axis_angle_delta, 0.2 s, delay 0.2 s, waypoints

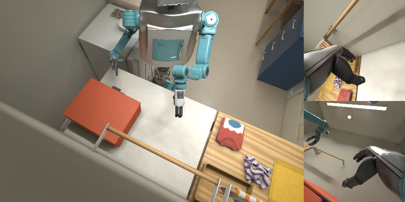R 223 -360 257, 98 17 -13, 12 4 99, 80, tips 15 -1 124, 21 94 126, 4 94 125. L 557 39 377, 17 1 -98, -98 -9 -17, 65, tips 15 -7 124, 21 -87 125, 4 -87 125. Base. Camera 914 -110 1278, -41 1 -91, -1 100 2

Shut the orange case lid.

right position: 0.0 0.0 0.3; rotation: 0.54 -0.80 0.25 0.3; gripper: 7.9; thumb: 0.0 0.0 0.0; index: 0.0 0.0 0.0; middle: 0.0 0.0 0.0
left position: 0.0 0.0 0.0; rotation: -0.38 0.92 0.10 0.5; thumb: 0.0 0.0 0.0; index: 0.0 0.0 0.0; middle: 0.0 -0.1 0.0
base: 0.0 0.0 0.0
